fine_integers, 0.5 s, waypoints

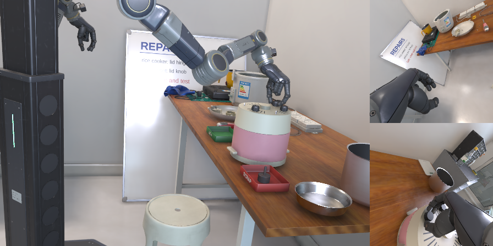R 530 -531 211, 0 0 -100, -18 -98 0, 25, tips 15 27 124, 24 66 126, 6 67 126, -10 43 56, -22 42 50. L 386 310 313, 0 0 -100, -100 9 0, 23, tips 15 -28 124, 24 -66 126, 7 -66 125, -10 -40 66, -22 -39 60. Base. Camera -731 -883 460, 83 48 -28, 52 -85 9
52982,-53067,21053,31292,-2785,-74,2496,1516,2685,12415,2431,6634,12552,623,6728,12579,-996,4259,5589,-2203,4226,5049,38600,31032,31336,21191,-23171,4,2338,1539,-2777,12418,2410,-6627,12590,652,-6604,12471,-1016,-3999,6608,-2165,-3863,5984,0,0,0

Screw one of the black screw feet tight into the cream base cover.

52747,-53094,21140,28221,13806,-5,3210,1524,2377,12416,2336,7005,12556,623,7026,12583,-993,4027,6222,-2130,3958,5736,38581,31010,31350,21197,-23172,9,2349,1521,-2759,12419,2412,-6621,12592,655,-6611,12468,-1022,-3994,6597,-2137,-3859,5992,-2,-1,0
